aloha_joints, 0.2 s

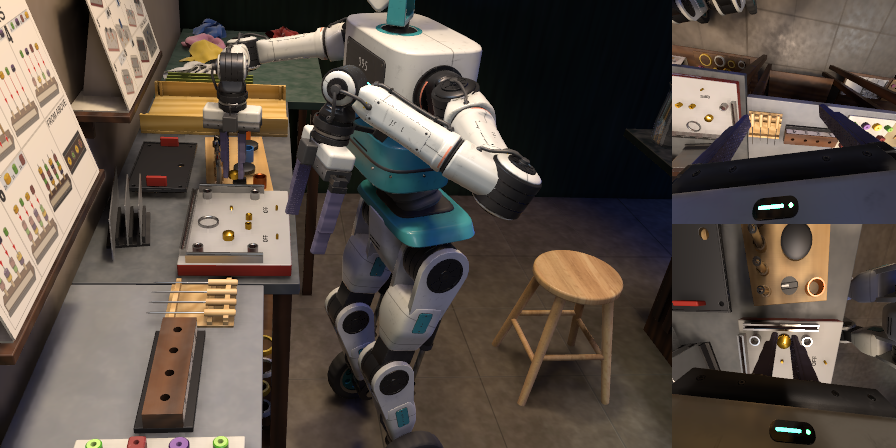R joints 74 33 -74 110 80 -102 8, 411 -114 96, 0 0 -100, -92 40 0, 24. L joints 71 77 -49 123 90 -103 44, 396 351 212, 21 0 -98, 0 100 0, 128. Torso joints 394. Base. Camera 746 1279 806, -35 -79 -51, -93 37 7
[1.244, 1.340, -0.858, 2.150, 1.569, -1.790, 0.766, 1.00, 1.290, 0.567, -1.285, 1.913, 1.392, -1.775, 0.137, 0.19, 0.394, 0.000, 0.000, 0.000]

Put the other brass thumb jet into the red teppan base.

[1.244, 1.341, -0.858, 2.150, 1.570, -1.788, 0.765, 1.00, 1.305, 0.418, -1.328, 1.775, 1.360, -1.739, -0.171, 0.00, 0.394, 0.000, 0.000, 0.000]
